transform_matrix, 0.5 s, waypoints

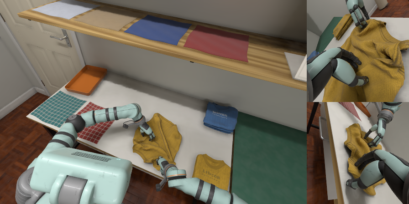R 418 -111 814, 5 5 -100, 74 67 7, 39, tips 12 14 105, 18 65 105, 3 65 105. L 554 28 816, 0 0 -100, 11 99 0, 33, tips 13 -16 104, 18 -63 105, 3 -62 105. Base. Camera 118 -149 1641, 64 22 -74, 38 -92 5
right matrix: -0.667 0.743 0.054 0.418 0.745 0.666 0.048 -0.111 -0.001 0.072 -0.997 0.814; gripper: 0.039; thumb: 0.012 0.014 0.105; index: 0.018 0.065 0.105; middle: 0.003 0.065 0.105
left matrix: -0.994 0.106 -0.001 0.554 0.106 0.994 -0.005 0.028 0.000 -0.005 -1.000 0.816; gripper: 0.033; thumb: 0.013 -0.016 0.104; index: 0.018 -0.063 0.105; middle: 0.003 -0.062 0.105
base: 0.000 0.000 0.000

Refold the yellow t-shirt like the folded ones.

right matrix: -0.667 0.743 0.054 0.420 0.745 0.666 0.047 -0.110 -0.001 0.072 -0.997 0.814; gripper: 0.024; thumb: 0.012 0.021 0.105; index: 0.018 0.057 0.105; middle: 0.003 0.058 0.105
left matrix: -0.996 0.093 -0.004 0.555 0.093 0.996 -0.004 0.031 0.003 -0.004 -1.000 0.816; gripper: 0.021; thumb: 0.013 -0.021 0.104; index: 0.018 -0.055 0.105; middle: 0.003 -0.055 0.105
base: 0.000 -0.001 0.000
